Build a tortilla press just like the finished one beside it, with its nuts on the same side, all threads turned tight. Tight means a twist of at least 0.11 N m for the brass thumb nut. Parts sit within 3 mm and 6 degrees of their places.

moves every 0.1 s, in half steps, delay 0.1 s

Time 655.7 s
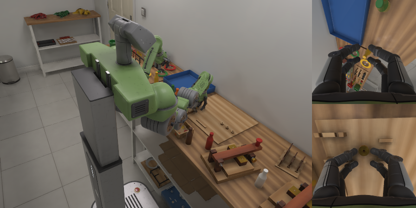C536 R580736557495600507584500554026t519480647i518521646m482521646r482478646e545665485 L518687612523588541434545440018t518517646i518483646m482483647r482517647e475682536

Rt500509497i500487496m500487496r500513496
Rt500512496i500482494m500482494r500517494
Ri500484495r500513496
Rt500511496
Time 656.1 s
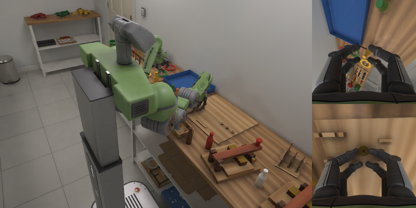C536 R580736557495600507584500554020t519482646i518518645m482506642r482493641e545665485 L518687612523588541434545440018t518517646i518483646m482483647r482517647e475682536

Rt500512496m500497499
hold
Rt500511496
hold
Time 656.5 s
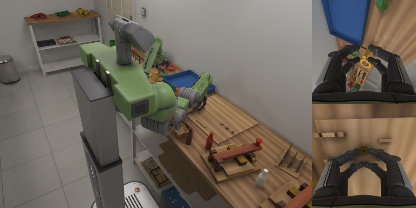C536 R580736557495600507584500554020t519482646i518518646m482506642r482493642e545665485 L518687612523588541434545440018t518517646i518483646m482483647r482517647e475682536

hold
R499472494e500502496
R501444490503494501500
R505418474510478501500
R510406454519464500500
